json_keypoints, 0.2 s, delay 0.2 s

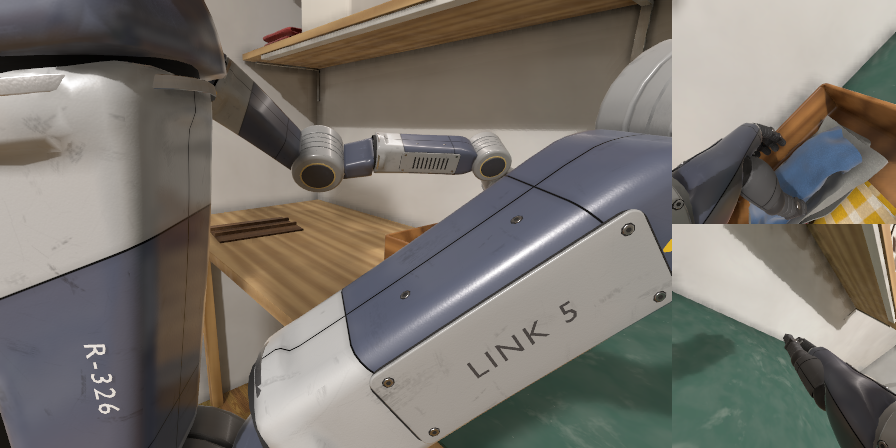R 492 -331 924, 37 -9 -92, 89 -23 38, 28, tips 55 104 74, 27 144 97, 4 150 106, -17 145 98, -40 123 85. L 754 154 829, 13 10 -99, -98 -11 -14, 82, tips 15 2 125, 21 -95 125, 4 -95 125, -13 -95 122, -27 -93 108. Base. Camera 126 -371 1070, 35 90 -27, 93 -36 1
{"right": {"points": [447.8, -319.8, 1034.8, 470.6, -325.4, 914.7, 513.7, -336.6, 933.1], "thumb": [55.3, 103.7, 74.2], "index": [26.9, 143.8, 96.8], "middle": [4.4, 150.0, 106.3], "ring": [-17.2, 145.1, 97.8], "little": [-40.4, 123.3, 84.9]}, "left": {"points": [738.2, 142.3, 947.4, 704.2, 148.9, 821.8, 804.1, 159.7, 836.4], "thumb": [14.9, 1.9, 124.5], "index": [21.3, -94.7, 125.3], "middle": [3.6, -94.7, 125.4], "ring": [-12.8, -95.2, 121.7], "little": [-26.7, -92.6, 107.9]}, "base": [0.0, 0.0, 0.000]}

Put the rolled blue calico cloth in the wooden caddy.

{"right": {"points": [447.7, -319.8, 1034.9, 470.5, -325.4, 914.8, 513.6, -336.6, 933.2], "thumb": [56.0, 103.8, 73.8], "index": [27.0, 143.8, 96.7], "middle": [4.4, 153.2, 102.1], "ring": [-17.2, 145.2, 97.8], "little": [-40.5, 123.7, 85.2]}, "left": {"points": [737.5, 142.5, 953.1, 702.6, 148.9, 827.4, 804.3, 159.9, 842.2], "thumb": [14.9, 4.0, 124.6], "index": [21.3, -97.3, 125.3], "middle": [3.6, -97.3, 125.4], "ring": [-12.8, -98.3, 121.7], "little": [-27.6, -97.3, 105.5]}, "base": [0.2, -0.2, 0.000]}
